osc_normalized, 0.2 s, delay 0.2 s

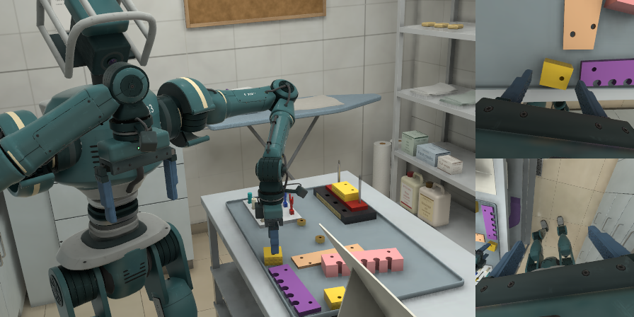R 396 -128 1229, 0 0 -100, 0 -100 0, 110. L 244 324 912, -1 1 -100, 77 -64 -1, 75. Base. Camera 1103 -498 1573, -72 60 -33, 66 75 -6

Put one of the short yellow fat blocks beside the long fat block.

[0.000, 0.000, 0.000, 0.000, 0.000, 0.000, -1.00, 0.000, 0.000, 0.000, 0.000, 0.000, 0.000, -0.37, 0.000, 0.000, 0.000]
